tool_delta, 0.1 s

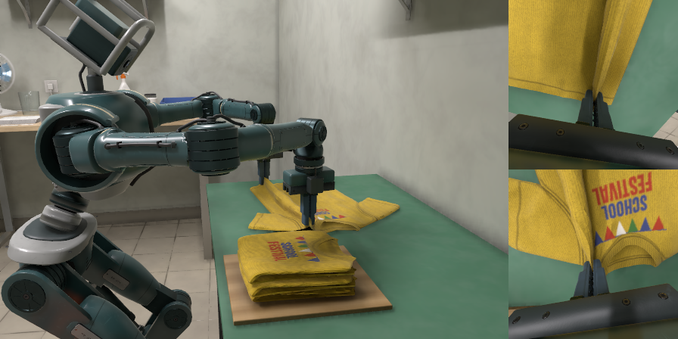R 121 369 925, 0 100 0, 95 0 30, 4. L 23 367 1251, 0 100 0, -96 0 -29, 4. Base. Camera 1200, 0 26 97, 100 2 0

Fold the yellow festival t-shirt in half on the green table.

R500499487499499499496 L499502487500499500497 B500500500
